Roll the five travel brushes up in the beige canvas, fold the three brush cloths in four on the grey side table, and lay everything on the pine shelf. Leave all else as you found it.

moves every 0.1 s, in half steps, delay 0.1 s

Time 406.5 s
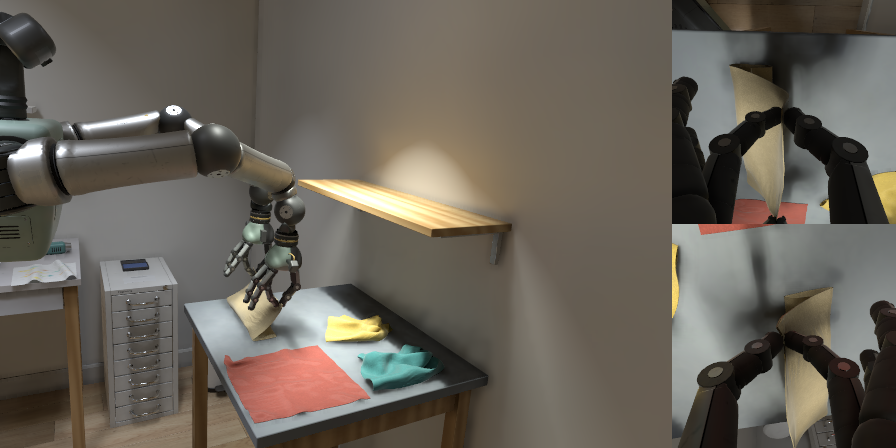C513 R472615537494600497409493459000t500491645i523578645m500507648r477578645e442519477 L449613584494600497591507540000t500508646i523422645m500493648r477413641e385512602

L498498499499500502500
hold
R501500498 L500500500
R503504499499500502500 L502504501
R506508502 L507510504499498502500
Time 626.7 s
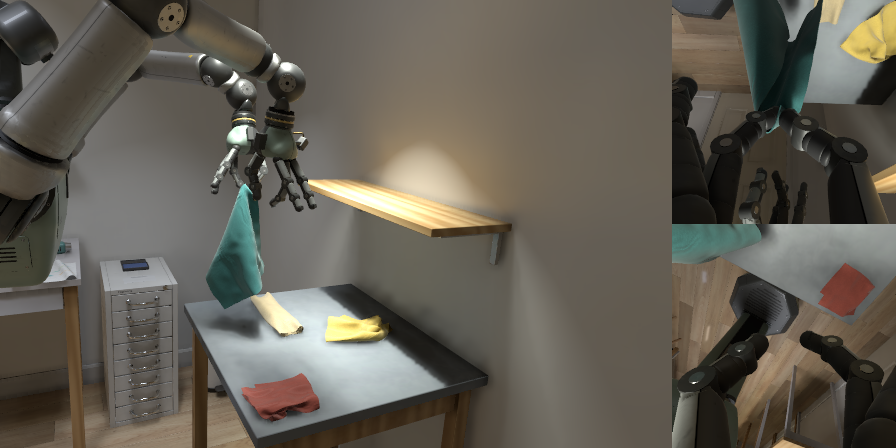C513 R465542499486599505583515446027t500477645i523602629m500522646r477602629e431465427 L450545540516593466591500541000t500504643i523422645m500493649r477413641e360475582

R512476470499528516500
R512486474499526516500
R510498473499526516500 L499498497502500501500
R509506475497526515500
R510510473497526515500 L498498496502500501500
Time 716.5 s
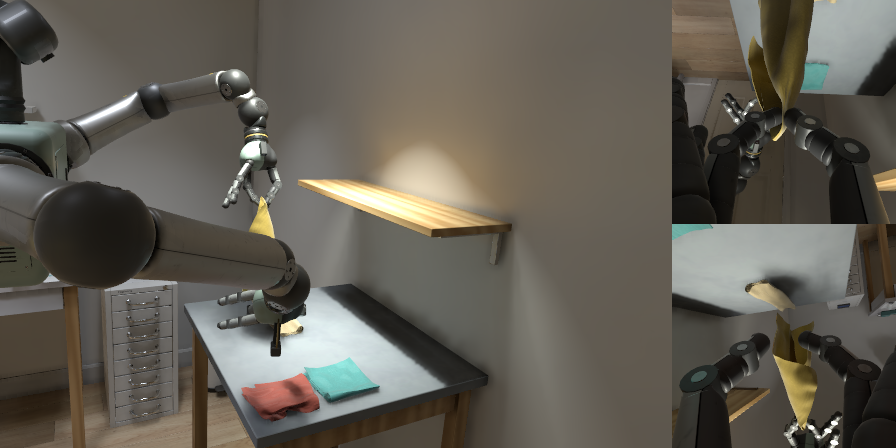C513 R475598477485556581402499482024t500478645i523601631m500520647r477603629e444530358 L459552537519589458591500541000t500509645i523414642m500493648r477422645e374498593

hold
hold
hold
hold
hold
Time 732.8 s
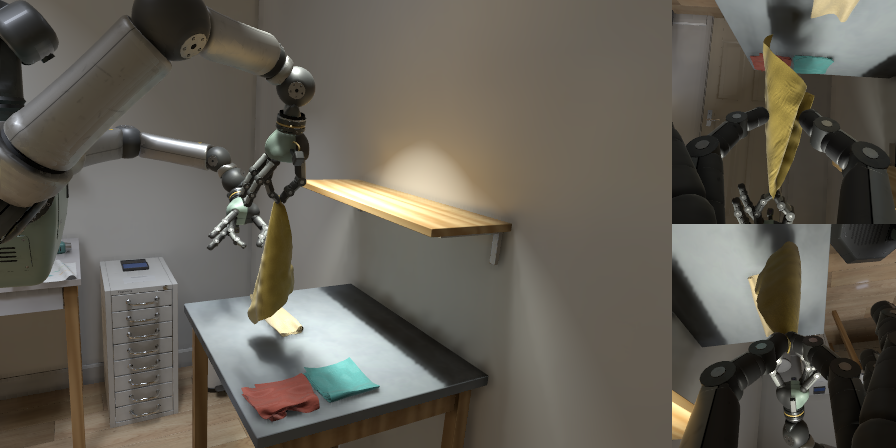C513 R473543507490597522409500460000t500495643i523578645m500506647r477578645e441473422 L450586557533558425592500540026t500523645i523399631m500479646r477397629e347529611

L511536469497498498500
L509532472496500499500
L507524478497500498500
L505516484497500498500
L501506491
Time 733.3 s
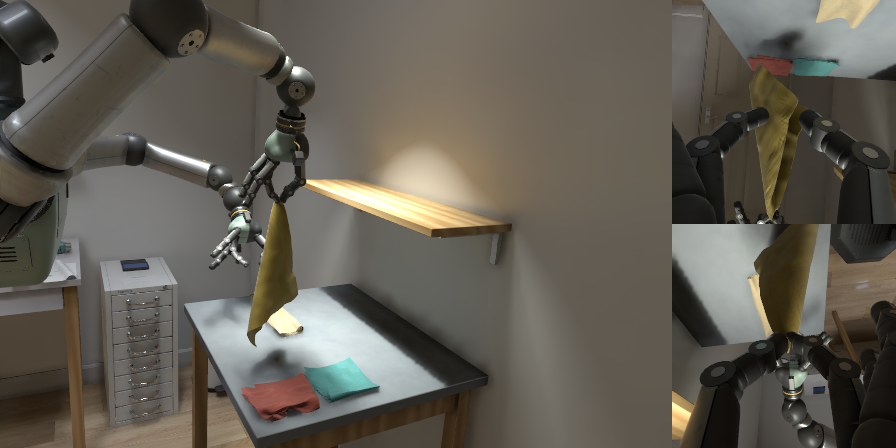C513 R473543507490597522409500459000t500495643i523578645m500506647r477578645e440472422 L453595551534554423591500541026t500523645i523399631m500479646r477397629e351534611

hold
L499498497
hold
hold
hold
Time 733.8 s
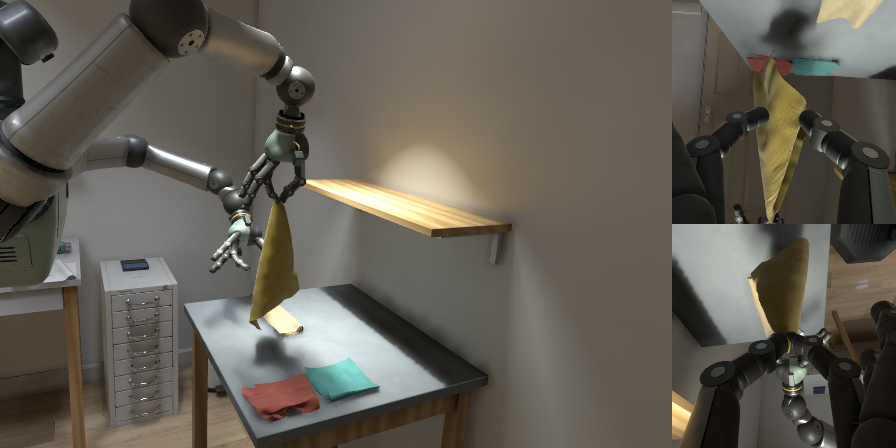C513 R473543507490597522409500459000t500495643i523578645m500506647r477578645e440472422 L453597549534553422591500541026t500523645i523399631m500479646r477397629e352535610

hold
hold
hold
hold
hold
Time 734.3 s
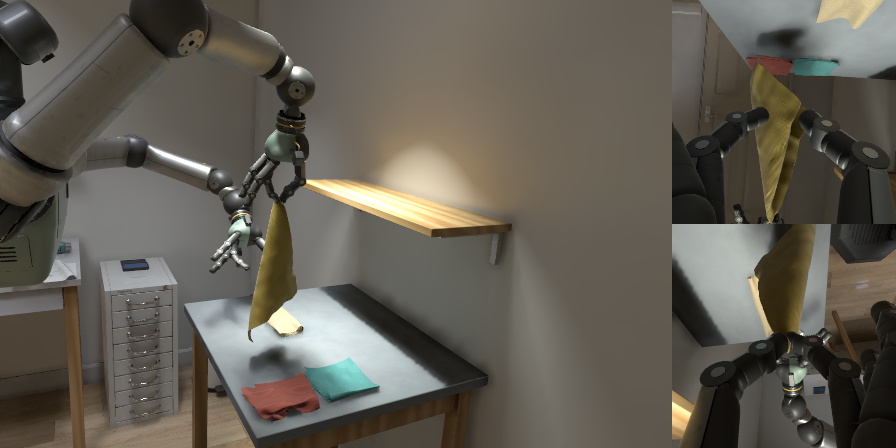C513 R473543507490597522409500460000t500495643i523578645m500506647r477578645e440472422 L453597549534553422591500541026t500523645i523399631m500479646r477397629e352535610

hold
hold
hold
hold
hold
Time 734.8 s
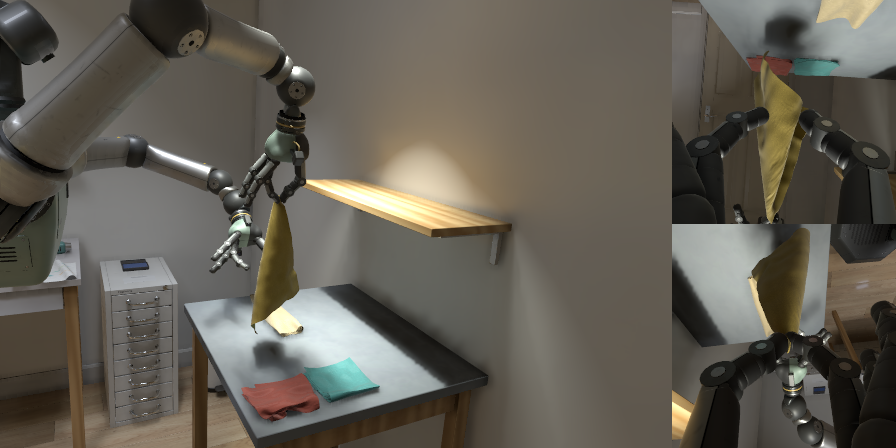C513 R473543507490597522409500460000t500495643i523578645m500506647r477578645e440472422 L453597549535553422591500541026t500523645i523399631m500479646r477397629e352535610

hold
hold
hold
hold
hold
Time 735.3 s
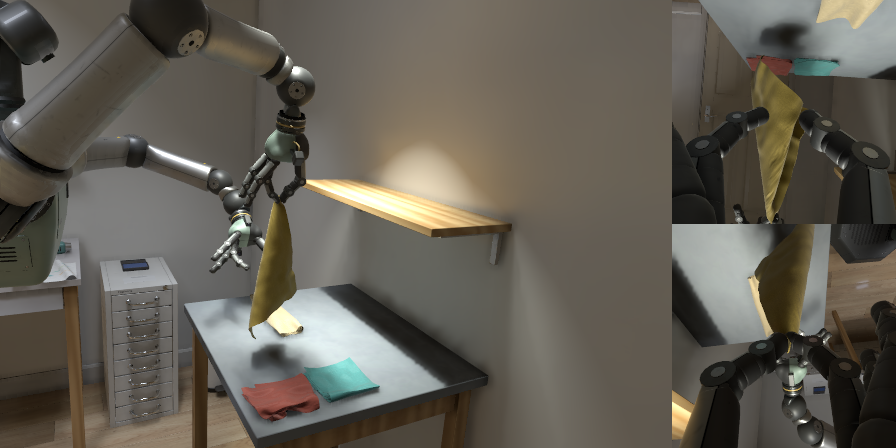C513 R473543507490597522409500460000t500495643i523578645m500506647r477578645e440472422 L453597549535553422591500541026t500523645i523399631m500479646r477397629e351535610

hold
hold
hold
hold
hold
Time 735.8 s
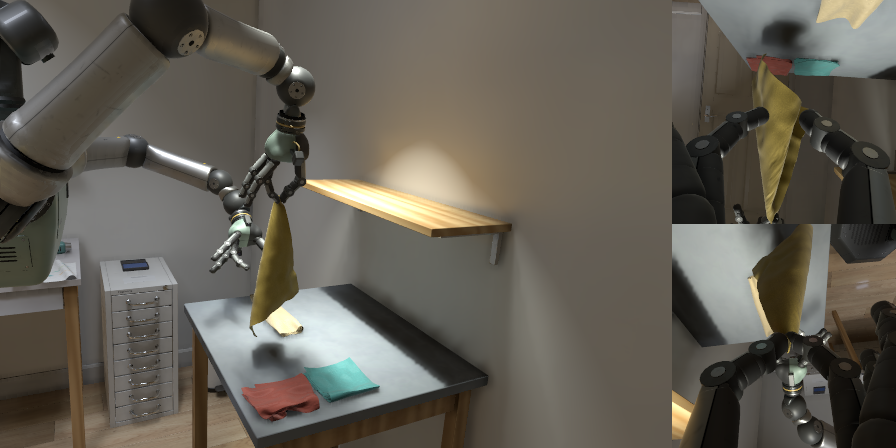C513 R473543507490597522409500460000t500495643i523578645m500506647r477578645e440472422 L453597549535553422591500541026t500523645i523399631m500479646r477397629e351535610

hold
hold
hold
hold
hold
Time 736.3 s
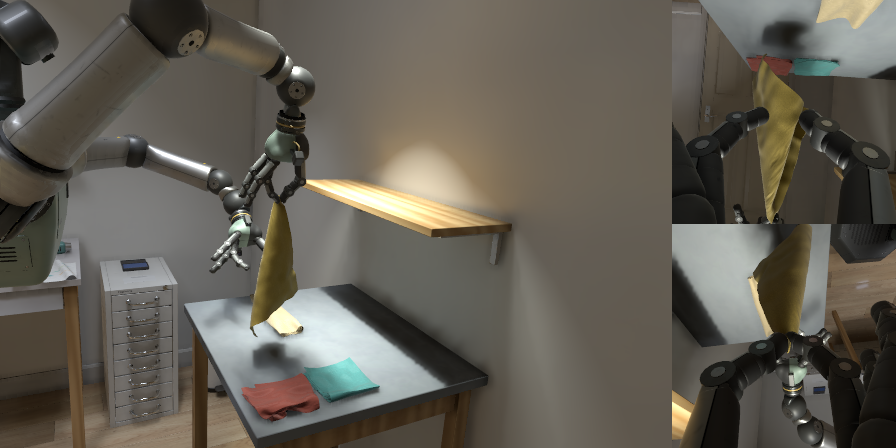C513 R473543507490597522409500460000t500495643i523578645m500506647r477578645e440472422 L453597549535553422591500541026t500523645i523399631m500479646r477397629e352535610

hold
hold
hold
hold
hold
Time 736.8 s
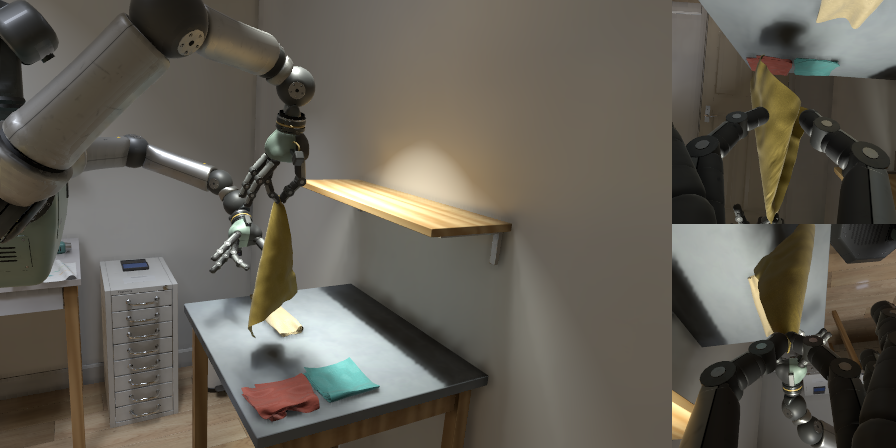C513 R473543507490597522409500460000t500495643i523578645m500506647r477578645e440472422 L453597549535553422591500541026t500523645i523399631m500479646r477397629e352535610

hold
hold
hold
hold
hold
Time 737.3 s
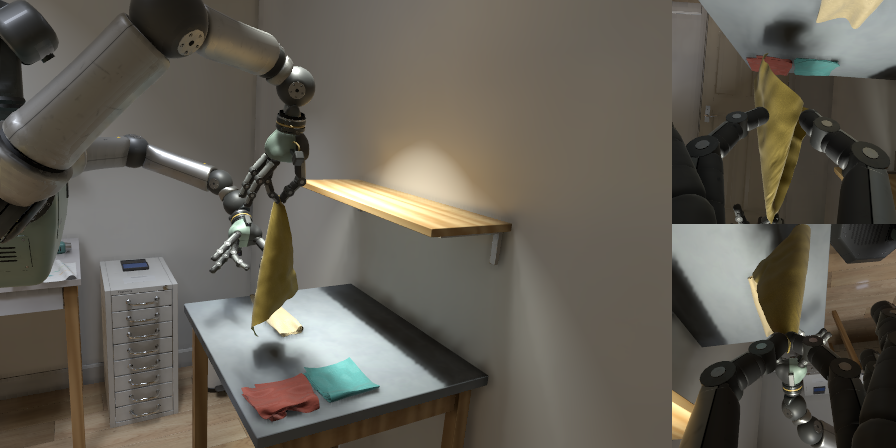C513 R473543507490597522409500460000t500495643i523578645m500506647r477578645e440472422 L453597549535553422591500541026t500523645i523399631m500479646r477397629e352535610

hold
hold
hold
hold
hold
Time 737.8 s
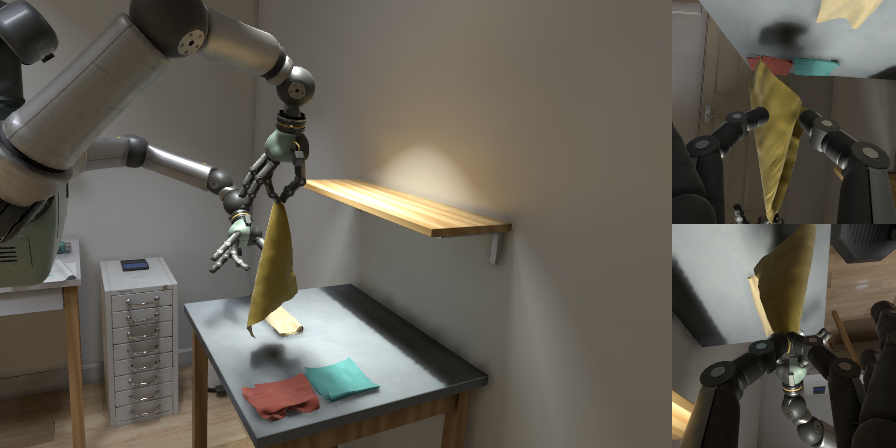C513 R473543507490597522409500460000t500495643i523578645m500506647r477578645e440472422 L453597549535553422591500541026t500523645i523399631m500479646r477397629e352535610

hold
hold
hold
hold
hold
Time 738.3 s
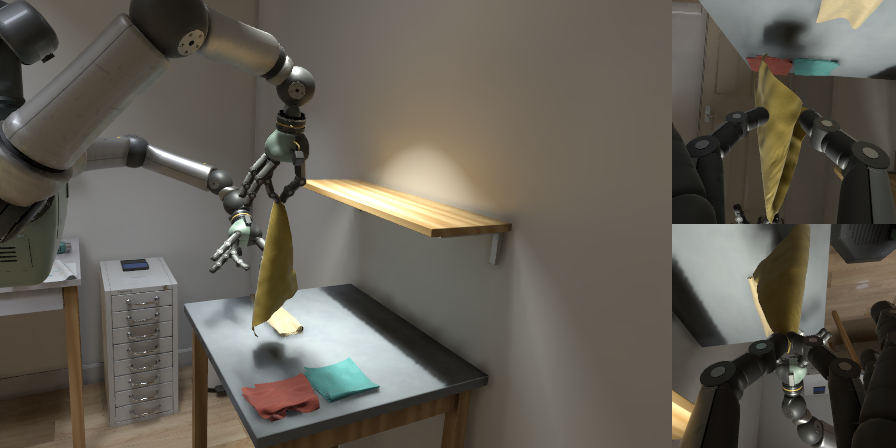C513 R473543507490597522409500460000t500495643i523578645m500506647r477578645e440472422 L453597549535553422591500541026t500523645i523399631m500479646r477397629e352535610

hold
hold
hold
hold
hold
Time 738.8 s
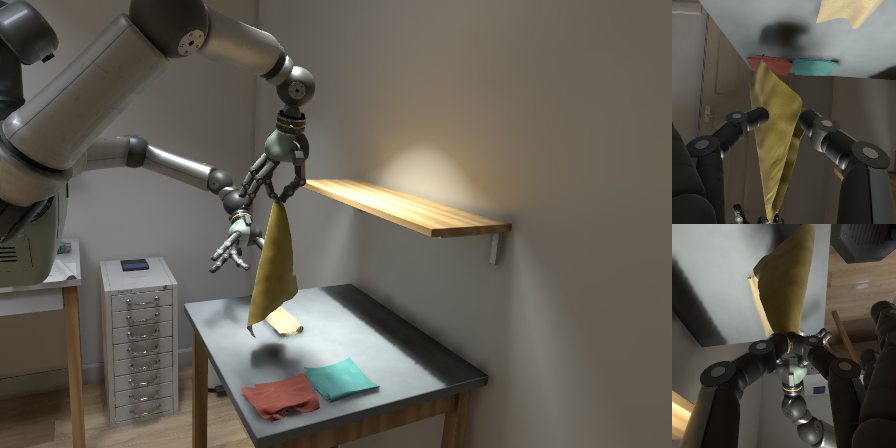C513 R473543507490597522409500460000t500495643i523578645m500506647r477578645e440472422 L453597549535553422591500541026t500523645i523399631m500479646r477397629e352535610

hold
hold
hold
hold
hold
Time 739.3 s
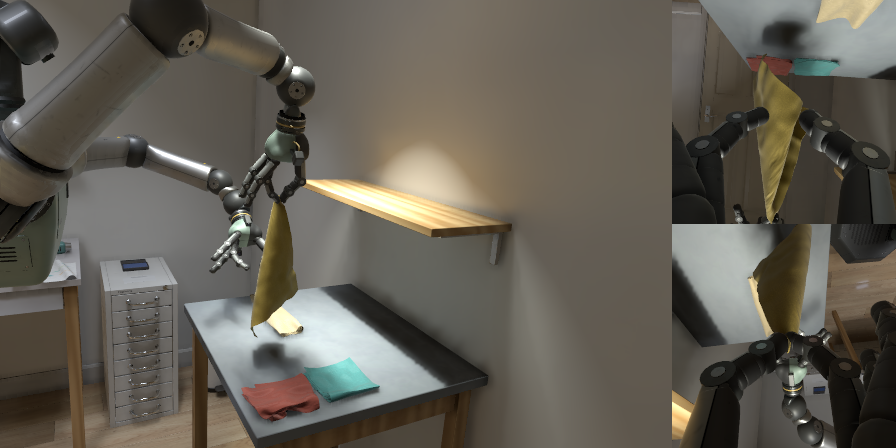C513 R473543507490597522409500460000t500495643i523578645m500506647r477578645e440472422 L453597549535553422591500541026t500523645i523399631m500479646r477397629e352535610

hold
R498498496500492500500
R499498497500484500500
R498498499501476498500
R497496501501472498500
R498496499498470499500
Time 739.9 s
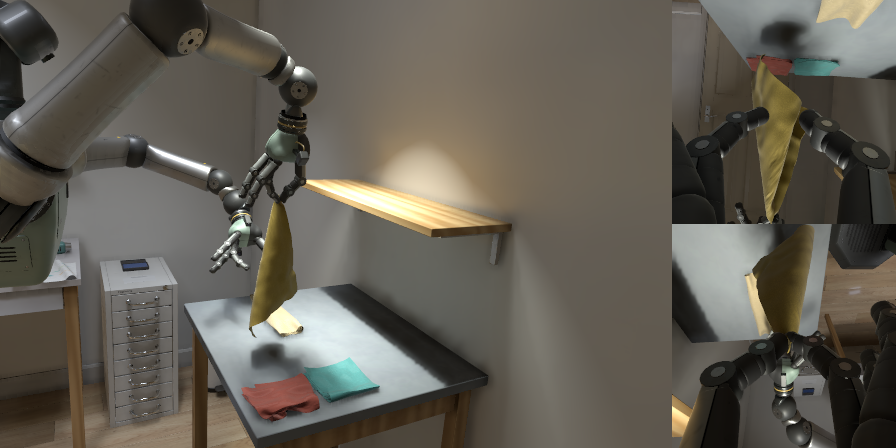C513 R473543507488597521413500450000t500495643i523578645m500506647r477578645e439471423 L453597549535553422591500541026t500523645i523399631m500479646r477397629e352535610

R498498499498470499500
R498498499498470499500
R498498499500468500500
R498498499501468498500
R499498497499470497500
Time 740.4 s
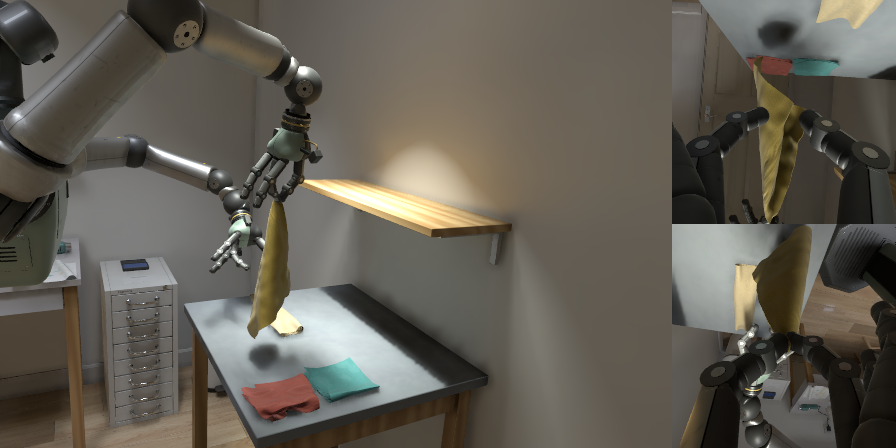C513 R472542507483597515431500427000t500495643i523578645m500506647r477578645e436469430 L453597550535553422591500541026t500523645i523399631m500479646r477397629e352535610

R498498499498472499500 L498498496
R497496501500472500500
R498498499501472498500
R498498499501472498500
R497498498500472500500
